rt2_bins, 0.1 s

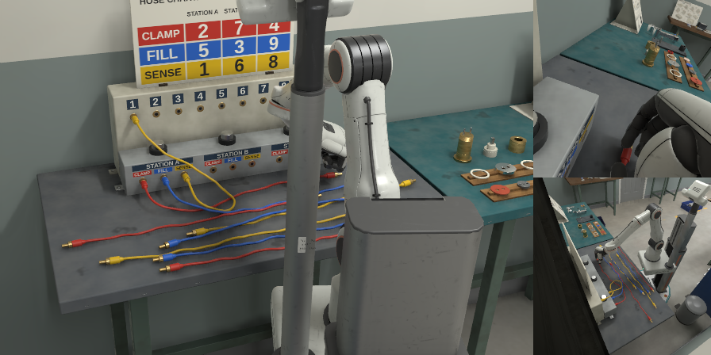R 628 27 31, 28 6 -96, 21 -98 0, 12, tips 24 43 155, 24 91 157, 9 62 106, -14 57 94, -31 55 85. Base. Camera -1028 272 926, 87 -5 -49, -5 -100 2

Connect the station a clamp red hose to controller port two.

0 128 128 128 128 127 114 232 128 128 128 128 128 128 128 128 128 128 128 128 128 128 128 128 128 128
